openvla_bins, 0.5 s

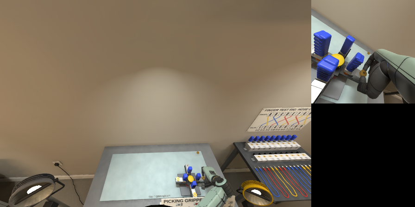R 365 567 846, 0 80 60, 9 -60 80, 8, tips 21 37 129, 24 75 131, 8 54 89, -13 48 80. Base. Camera 1071, 0 -80 -60

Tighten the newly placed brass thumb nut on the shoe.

128 128 128 128 128 128 25 117 127 129 138 129 129 128 128 128 128 128 128 128 128 128
